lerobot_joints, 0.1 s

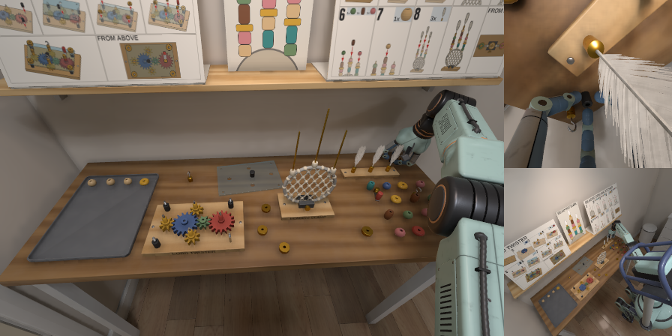R joints 31 53 26 17 71 -51, 690 -338 21, 34 -1 -94, 89 34 32, 24, tips 0 -20 146, 18 10 146, -18 10 147. Torso joints 28. Base. Head -3 42. Camera 105 206 518, 74 -4 -67, -5 -100 0
{"j1.pos": 30.7, "j2.pos": 53.3, "j3.pos": 26.1, "j4.pos": 16.9, "j5.pos": 70.7, "j6.pos": -51.5, "grip.pos": 17, "thumb_x.pos": 0.0, "thumb_y.pos": -19.9, "thumb_z.pos": 146.2, "index_x.pos": 17.5, "index_y.pos": 9.8, "index_z.pos": 146.5, "middle_x.pos": -17.8, "middle_y.pos": 9.7, "middle_z.pos": 146.6, "t1.pos": 28.4, "forward.pos": 0.0, "left.pos": 0.0, "turn_left.pos": 0.0, "pan.pos": -2.9, "tilt.pos": 42.0}

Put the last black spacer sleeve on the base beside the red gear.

{"j1.pos": 30.6, "j2.pos": 53.3, "j3.pos": 26.2, "j4.pos": 16.9, "j5.pos": 70.6, "j6.pos": -51.5, "grip.pos": 16, "thumb_x.pos": 0.0, "thumb_y.pos": -18.0, "thumb_z.pos": 146.2, "index_x.pos": 15.6, "index_y.pos": 8.8, "index_z.pos": 146.4, "middle_x.pos": -15.8, "middle_y.pos": 8.8, "middle_z.pos": 146.5, "t1.pos": 28.4, "forward.pos": 0.0, "left.pos": 0.2, "turn_left.pos": 0.0, "pan.pos": -2.9, "tilt.pos": 42.0}
